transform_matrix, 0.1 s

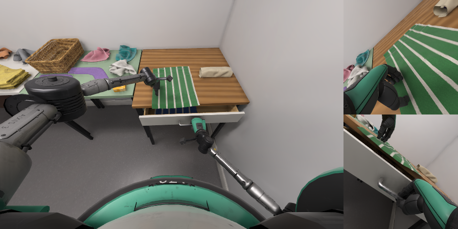R 461 -132 712, 42 2 -91, 91 3 42, 0, tips 16 45 122, 22 54 127, 5 49 122, -12 52 121, -27 62 109. L 661 94 815, 0 0 -100, -100 2 -1, 46, tips 15 -17 124, 21 -77 125, 4 -78 125, -12 -77 122, -28 -79 109. Base. Head 0 52. Camera 104 0 1349, 57 0 -82, 0 -100 0
right matrix: -0.038 0.906 0.421 0.461 0.999 0.031 0.024 -0.132 0.009 0.422 -0.907 0.712; gripper: 0.000; thumb: 0.016 0.045 0.122; index: 0.022 0.054 0.127; middle: 0.005 0.049 0.122; ring: -0.012 0.052 0.121; little: -0.027 0.062 0.109
left matrix: -0.018 -1.000 0.005 0.661 -1.000 0.018 -0.001 0.094 0.001 -0.005 -1.000 0.815; gripper: 0.046; thumb: 0.015 -0.017 0.124; index: 0.021 -0.077 0.125; middle: 0.004 -0.078 0.125; ring: -0.012 -0.077 0.122; little: -0.028 -0.079 0.109
base: 0.000 0.000 0.000
head: -0.001 0.900

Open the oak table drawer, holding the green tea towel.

right matrix: -0.039 0.905 0.423 0.435 0.999 0.032 0.024 -0.132 0.008 0.424 -0.906 0.713; thumb: 0.020 0.078 0.102; index: 0.018 0.024 0.112; middle: 0.005 0.043 0.119; ring: -0.011 0.047 0.119; little: -0.027 0.060 0.109
left matrix: -0.018 -1.000 0.001 0.660 -1.000 0.018 -0.001 0.094 0.001 -0.001 -1.000 0.813; gripper: 0.047; index: 0.021 -0.077 0.126; middle: 0.003 -0.080 0.126; ring: -0.012 -0.078 0.122; little: -0.028 -0.080 0.109
